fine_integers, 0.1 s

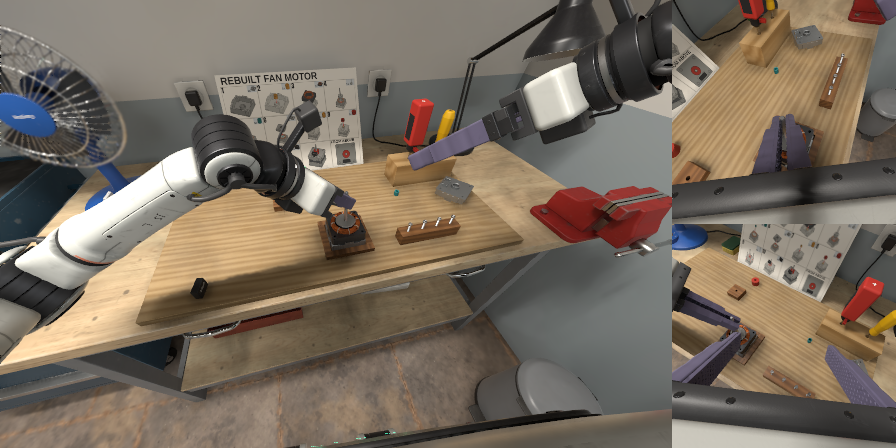R 473 -232 1152, 61 35 -71, 50 -87 0, 128. L 498 -74 1032, 43 -59 -68, -80 -59 0, 7. Base. Camera 150 -10 1330, 69 -9 -72, -12 -99 0
47323,-23245,115180,-26435,-7076,-10938,12800,49848,-7413,103185,23101,-11633,10053,736,0,0,0

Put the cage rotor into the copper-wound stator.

47348,-23269,115200,-26434,-7075,-10936,12800,49848,-7411,102734,23094,-11630,10062,0,1,-1,0
